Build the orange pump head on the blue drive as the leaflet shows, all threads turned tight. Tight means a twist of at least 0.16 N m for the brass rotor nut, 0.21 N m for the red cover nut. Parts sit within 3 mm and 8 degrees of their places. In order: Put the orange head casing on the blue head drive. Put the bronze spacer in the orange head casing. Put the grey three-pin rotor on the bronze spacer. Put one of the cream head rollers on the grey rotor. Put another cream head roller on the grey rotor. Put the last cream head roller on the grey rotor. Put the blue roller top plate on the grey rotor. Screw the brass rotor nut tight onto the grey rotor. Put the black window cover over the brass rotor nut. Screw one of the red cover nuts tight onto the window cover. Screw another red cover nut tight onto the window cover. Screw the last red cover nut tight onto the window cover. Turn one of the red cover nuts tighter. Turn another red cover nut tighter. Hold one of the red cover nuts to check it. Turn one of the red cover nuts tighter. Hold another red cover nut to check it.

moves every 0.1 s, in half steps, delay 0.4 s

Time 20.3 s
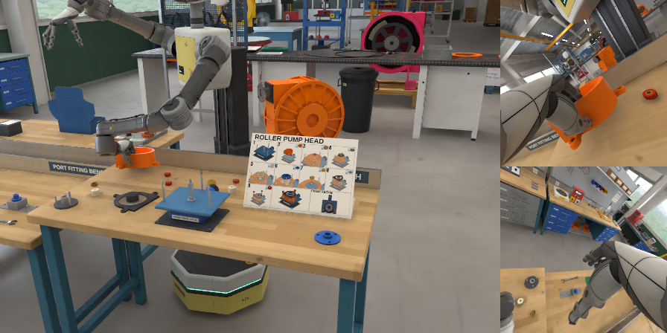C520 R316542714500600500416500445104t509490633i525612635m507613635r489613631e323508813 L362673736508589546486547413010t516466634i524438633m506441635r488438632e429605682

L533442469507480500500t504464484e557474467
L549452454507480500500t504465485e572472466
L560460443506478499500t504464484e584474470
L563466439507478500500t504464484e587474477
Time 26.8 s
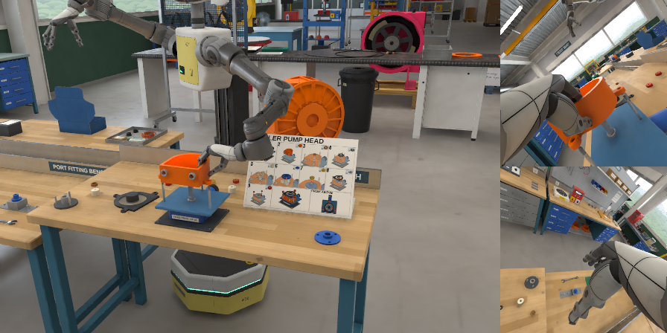C520 R317542714500600500416500445104t509490633i525612635m507613635r489613631e322508814 L459646630445582516579557477010t516466634i524438634m507441635r489439632e528591692

L501516506t506464484
L502524504t506464484
L502532507t506464484i498514495r500509496
L499530504t506464484
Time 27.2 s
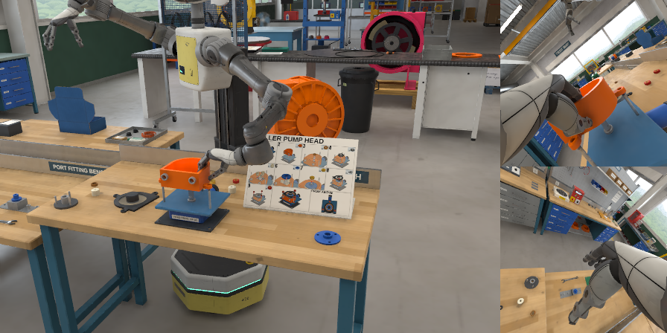C520 R317542714500600500416500445104t509490633i525612635m507613635r489613631e322508814 L459650630445582516579557477010t516466634i524437634m507441635r489439632e526594692

L502524504t506464484i499513495
L501524506t506464484
L502524507t506464484
L502522507t506464484i499512496e468512486
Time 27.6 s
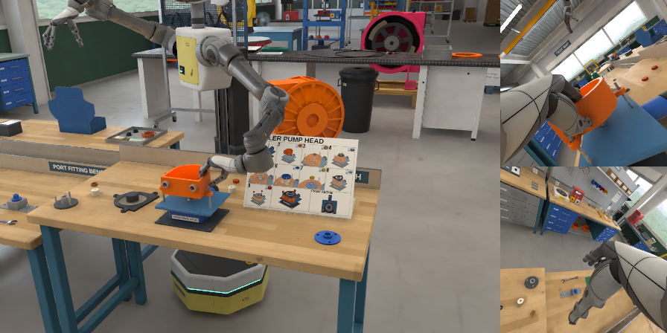C520 R317542714500600500416500445104t509490633i525612635m507613635r489613631e322508813 L460658630445582516578558477010t516466634i523438634m507441635r488439632e523598691

L502514504t506464484e472506487
L502506504t506464484e477508491
L501502506t506464484m499505497e480508493
L501498506t506464484e479506495
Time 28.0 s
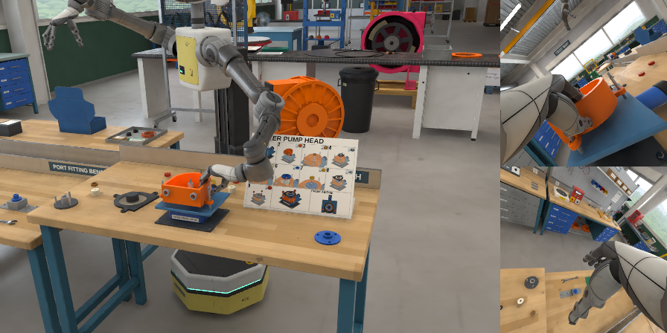C520 R317542714500600500416500445104t509490633i525612635m507613635r489613631e322508814 L459666630445582516578558477010t516466634i524438634m507441635r488439632e518602691

Lt506464484e482506494
Lt506464484m500506497
Lt506464484
Lt506464484
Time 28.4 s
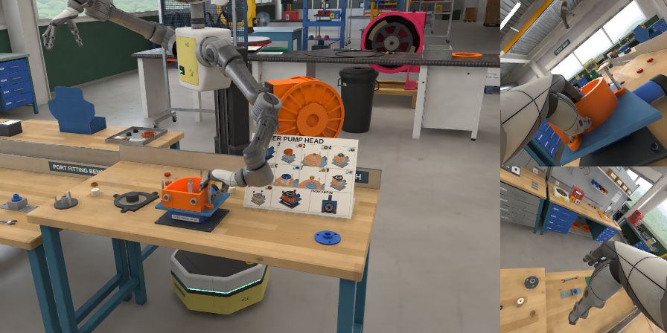C520 R317542714500600500416500445104t509490633i525612635m507613635r489613631e322508814 L459670630445582516579557477010t516466634i524437634m507441635r488439632e515603689

Lt506464484m499505497
Lt506464484
Lt506464484
Lt506464484
L501496506500500500500t503479493i499507497m500503498r500505498
Lt500498500i500501500m500501500r500501500
L501496506499500504500t500501500i500499500m500499500r500499500
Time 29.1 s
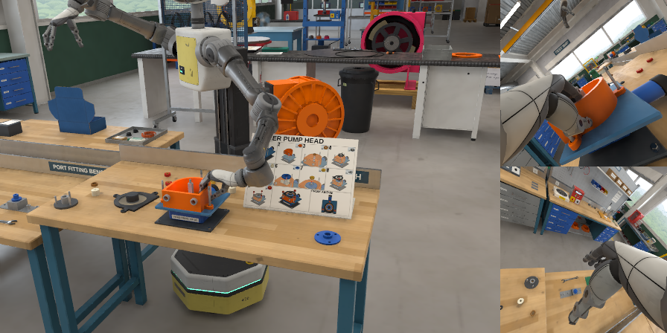C520 R317542714500600500416500445104t509490633i525612635m507613635r489613631e322508813 L459670630445582516579557477010t516466634i524437634m506441635r488439632e515604689

hold
Lt500500499i500499500m500499500r500499500
Lm500499500r500499500
Lt500503499i500496500m500496500r500496500
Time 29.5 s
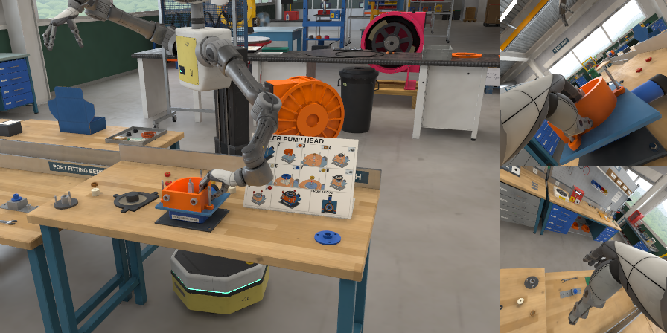C520 R317542714500600500416500445104t509490633i525612635m507613635r489613631e322508813 L459670630446583516580556477013t516467634i524436634m506440636r488438633e515603689

Lt499505500i500490501m500489500r500492499
Li501489501m500489500r500491499
Lt500501501i501494501
L501488506t500499500i501500500
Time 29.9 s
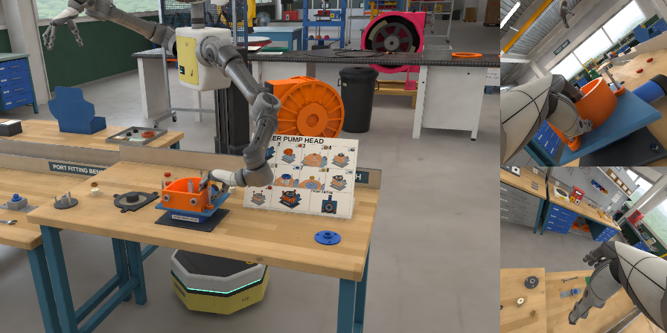C520 R317542714500600500416500445104t509490633i525612635m507613635r489613631e322508813 L459670630445582516579557477016t515469634i524434634m506439635r488436633e515604689

L501470506t500498500i500503500
L500448503i500503500
L500432503
L502424504
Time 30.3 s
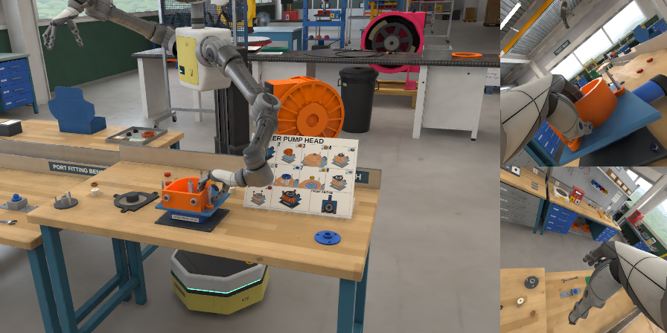C520 R316542714500600500416500445104t509490633i525612635m507613635r489613631e322508813 L459669630445582516578558477031t515473634i525424635m506428635r488427632e515604689

L502426504
L499434504e520464497
L499448504
L500464503
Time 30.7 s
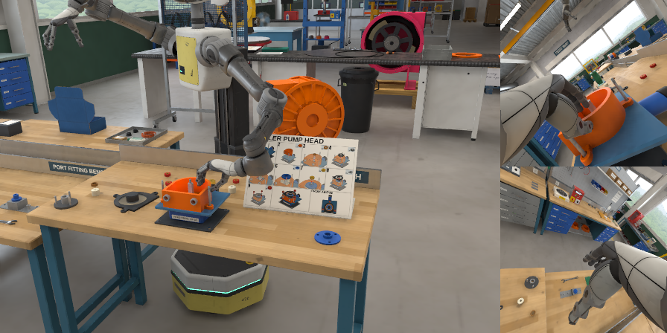C520 R317542714500600500416500445104t509490633i525612635m507613635r489613631e322508813 L459658630445582516579557477028t515472634i525427635m506427635r488427632e521599691

hold
hold
hold
hold
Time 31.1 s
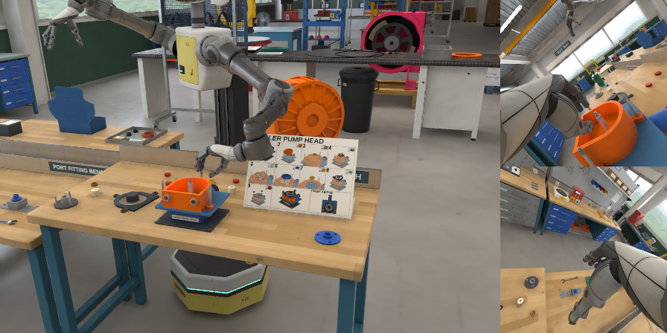C520 R316542714500600500416500445104t509490633i525612635m507613635r489613631e322508813 L459645630445582516579557477028t515472634i525427635m506427635r488427632e527591692

hold
hold
L502498501
hold
hold
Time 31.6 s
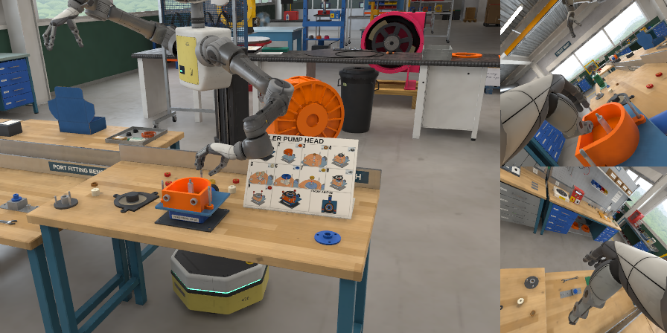C520 R317542714500600500416500445104t509490633i525612635m507613635r489613631e322508813 L459644630445582516579558477028t515472634i525427635m506427635r488427632e528591692

hold
Li500498500
Lt499508502i501490502m500495501r500504498
Lt496521502i501476502m500482502r500520486
Lt495530500i500471501m500470501r500530465
Lt496528498i500475498m500469499r501522454
Lt497518497i500485497m500479498r501509461
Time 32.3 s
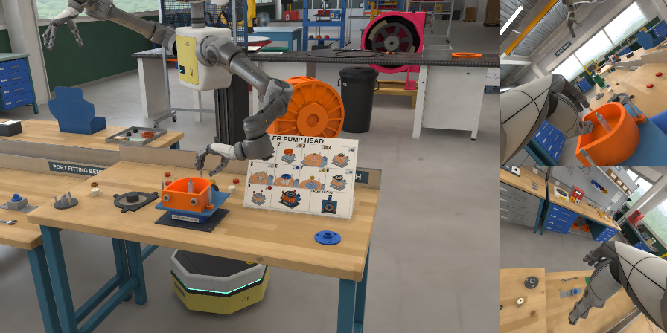C520 R317542714500600500416500445104t509490633i525612635m507613635r489613631e322508813 L460645630445582516578558477028t515472634i525427635m506427635r488427632e528591692

Li500493498
Lr501501492
Lr500499495
L498490506498502499500t500497501i500502501m500503500
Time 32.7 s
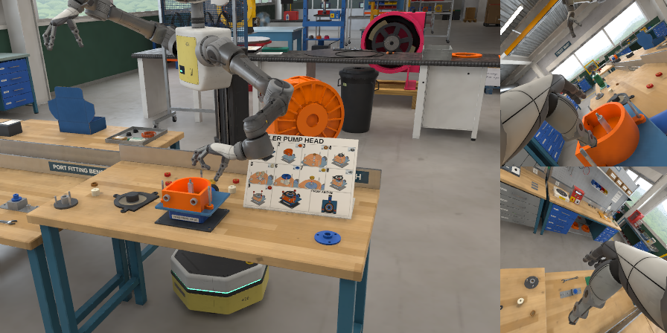C520 R317542714500600500416500445104t509490633i525612635m507613635r489613631e322508813 L460645630445582516579558477090t510502635i526394637m507397637r488457595e528591692

L491476508500502497500t501493501i500506501m500506500
L478464516498504496500t501491500i500509500m500509500
L459462529496506495500t502490500i500510500m500510500
L438468544498508493500t501491500i500509500m500511500e508472493
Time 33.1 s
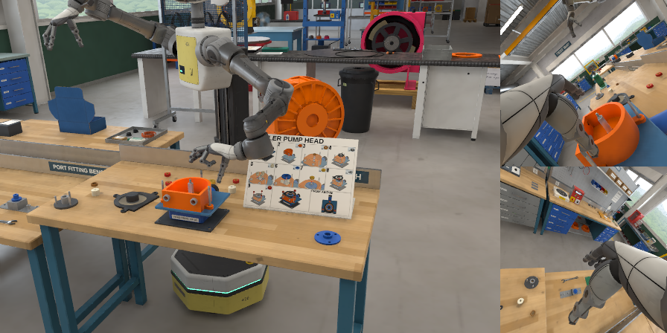C520 R317542714500600500416500445104t509490633i525612635m507613635r489613631e322508813 L460645630445582516579558477104t509510633i526388635m507388636r490458573e528591692

L421480553499508492500t502491500i500509500m500511500e501474488
L413490557497510490500t502490500i500510500m500510500e491484486
L409498559496510492500t502490500i500510500m500510500e483492482
L407504561496510492500t502490500i500510500m500510500e475494477
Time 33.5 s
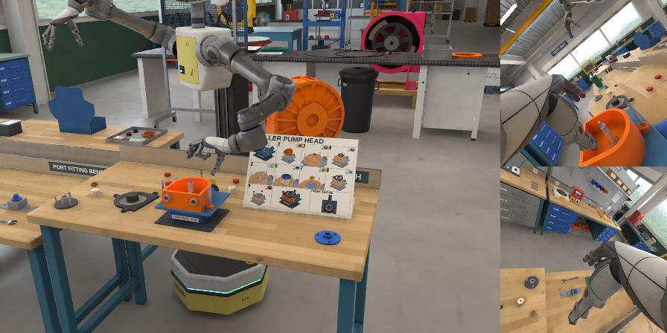C520 R317542714500600500416500445104t509490633i525612635m507613635r489613631e322508813 L454639633448584516580555474085t510499634i525398636m507398635r489457571e530587692

L407508561494510491500t501492500i500504500m500505500e469498472
L409510559494510491500t500498500i500505500m500505500e461500469
L407514561496510492500t500498500e453504465
L409516559496510492500t500495499i500505499m500504499e448510466
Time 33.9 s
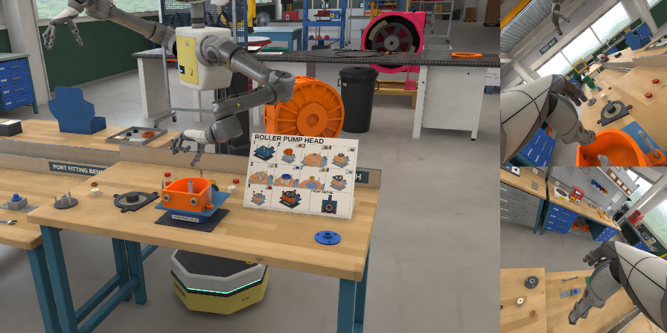C520 R316542714500600500416500445104t509490633i525612635m507613635r489613631e322508813 L436637645456588518581548467060t512487634i525411636m506411636r489457571e530582689

L409518559493510492500t500500499i500501500m500501500e441516466
L409518559493510492500t500499500m500499500e435520467
L409520559493508492500t500501501i500499500e431524469
L409522559493508492500
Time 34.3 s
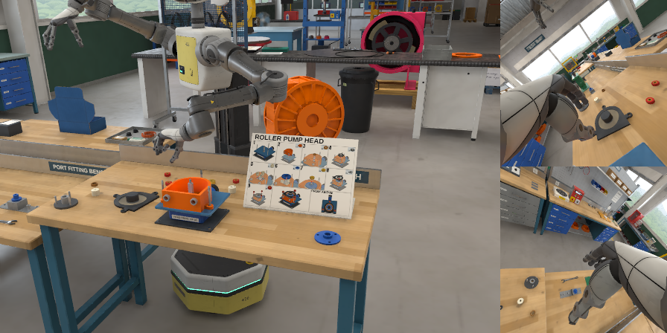C520 R317542714500600500416500445104t509490633i525612635m507613635r489613631e322508813 L416640658464591519582541459046t513481634i525418636m506419636r489457571e522581683

L409524559493510492500
L409526559493510492500
L409528559493510492500
L410528560493510492500
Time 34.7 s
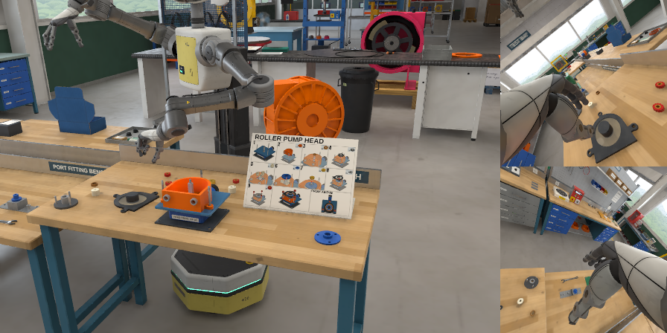C520 R316542714500600500416500445104t509490633i525612635m507613635r489613631e323508813 L396645670472594517581533451044t514479634i525419636m506419635r489457571e509584676

L410528560493510492500
L411530559492510494500
L413532557490510493500
L413534557492510491500
